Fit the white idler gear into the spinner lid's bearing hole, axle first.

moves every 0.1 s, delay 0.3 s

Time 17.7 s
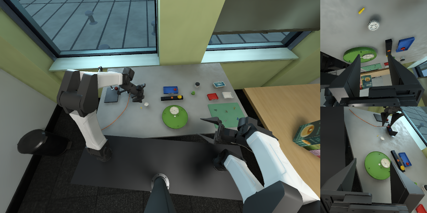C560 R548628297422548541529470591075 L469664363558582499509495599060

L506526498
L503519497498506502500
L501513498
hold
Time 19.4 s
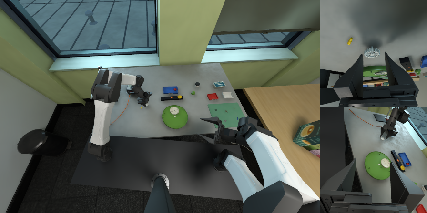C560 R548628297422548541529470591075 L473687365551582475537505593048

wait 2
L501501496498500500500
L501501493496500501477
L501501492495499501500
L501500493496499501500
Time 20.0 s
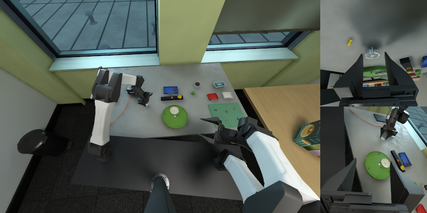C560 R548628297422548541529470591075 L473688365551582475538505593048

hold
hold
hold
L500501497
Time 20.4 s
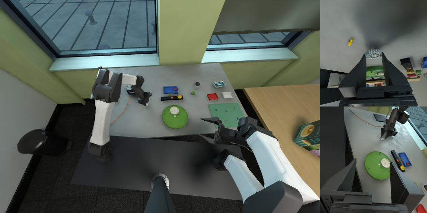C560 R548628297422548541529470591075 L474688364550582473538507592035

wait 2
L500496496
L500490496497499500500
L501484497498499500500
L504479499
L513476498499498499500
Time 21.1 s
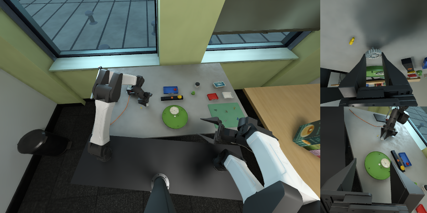C560 R548628297422548541529470591075 L474688363550582472537508592035

L524476494500498498500
L543478487501500498500
L559480481502502497500
L571483476503504497500
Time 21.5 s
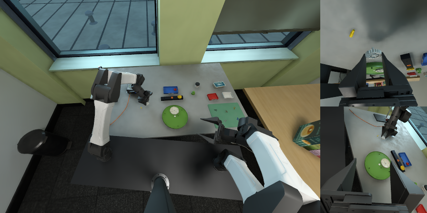C560 R548628297422548541529470591075 L475683363550582472537508592035

L576487473503505496500
L576493471502504498500
L576500470502504499500
L576503472502504500500
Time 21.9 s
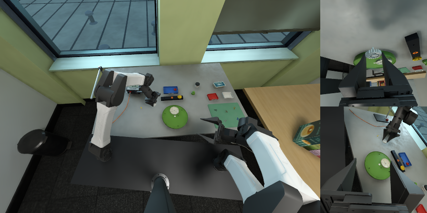C560 R548628297422548541529470591075 L491677357549582471543506590035

L574507473502505500500
L566507477503504500500
L555508481503503500500
L542509485502502500500
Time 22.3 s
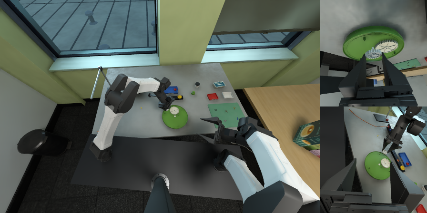C560 R548628297422548541529470591075 L515676347548582469551503586035

L531510490502502500500
L520510493
L511510497
L505507499
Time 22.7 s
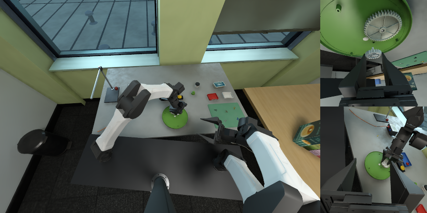C560 R548628297422548541529470591075 L532678340548582468556500583035

hold
hold
hold
hold
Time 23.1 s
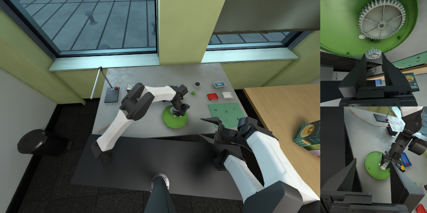C560 R548628297422548541529470591075 L536680338547582467557500582035

L496507505501499502500
L493510507502499503500
L492511507
L493509506
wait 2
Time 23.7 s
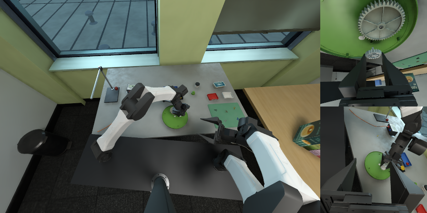C560 R548628297422548541529470591075 L536681338547582468556500583035

hold
hold
hold
L501506500
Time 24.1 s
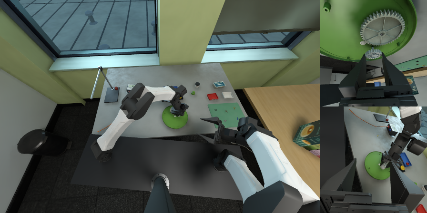C560 R548628297422548541529470591075 L534683339546583469556500583035

L502508498500500501500
L502509498
hold
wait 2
L499501500
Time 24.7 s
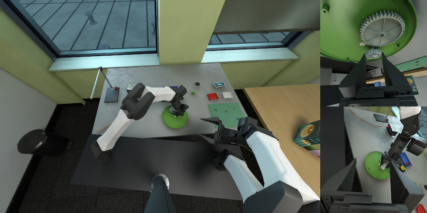C560 R548628297422548541529470591075 L535683339546583469556500583035

L498496500
L500494500
L501495501501500500500
L501500500
L501506501
L500507501
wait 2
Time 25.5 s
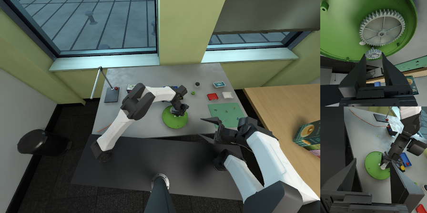C560 R548628297422548541529470591075 L535683339546583469556500583035

L499500500500500501500
L498496500
L498494501
L498495502501500500500
L499501503
L500506503501500500500
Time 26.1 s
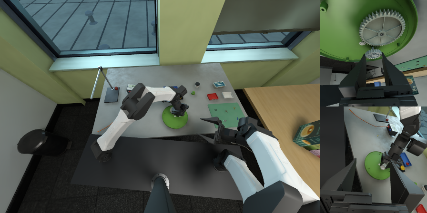C560 R548628297422548541529470591075 L535683339546583469556500583035

L501507503
hold
hold
hold
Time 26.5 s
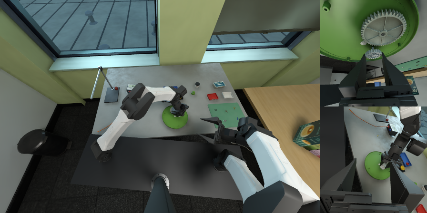C560 R548628297422548541529470591075 L535683339546583469556501583035

L500499501
L499494500500500501500
L498493501
L496495501
L498501501
L500506502501500500500
L501507502
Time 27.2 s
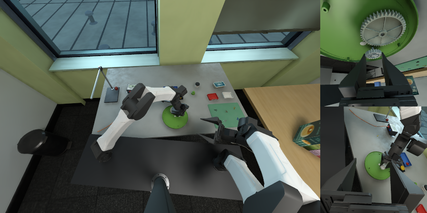C560 R548628297422548541529470591075 L535683339546583469556501583035

hold
hold
hold
L499505502
L499506501501501500500
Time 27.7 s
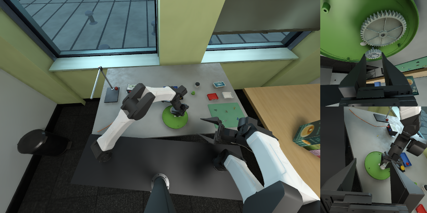C560 R548628297422548541529470591075 L535684339546583468556501583035

hold
L499504501
hold
hold
L501502501502502499500
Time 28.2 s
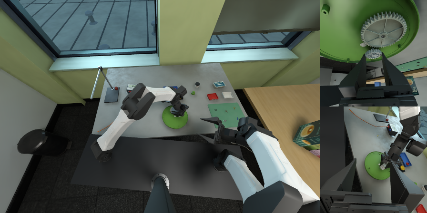C560 R548628297422548541529470591075 L535684339546583468556501583035

L503502501503502499500
L502506501
L501509502502502500500
L500511502
L499511501
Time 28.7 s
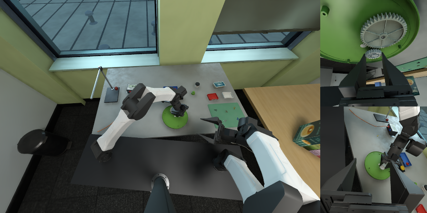C560 R548628297422548541529470591075 L535685339546583468557500582035

hold
hold
hold
L500504502501501500510
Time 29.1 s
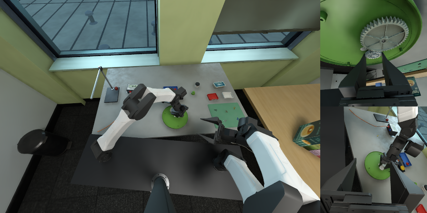C560 R548628297422548541529470591075 L535687339545583468558500582035

L500504502501501500507
hold
hold
L496499498500501502500
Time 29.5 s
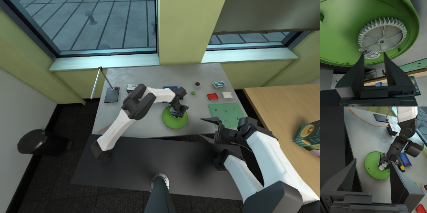C560 R548628297422548541529470591075 L535687339546583469558499582045

L493489495499501504500
L490477494498502504508
L488464495497502504500
L489456501498501501508
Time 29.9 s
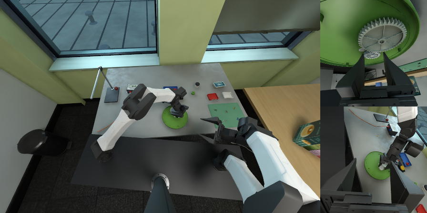C560 R548628297422548541529470591075 L535687339546583469558499582042

L490453506498501499500
L492458509499500498500
L494467510
L496478505499501499500
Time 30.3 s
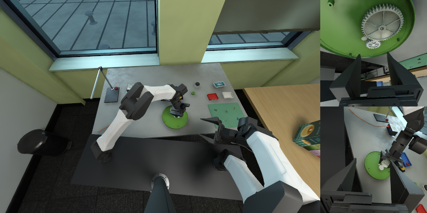C560 R548628297422548541529470591075 L533678339544584468558500581058

L497487501
L497493498499501500503
hold
hold
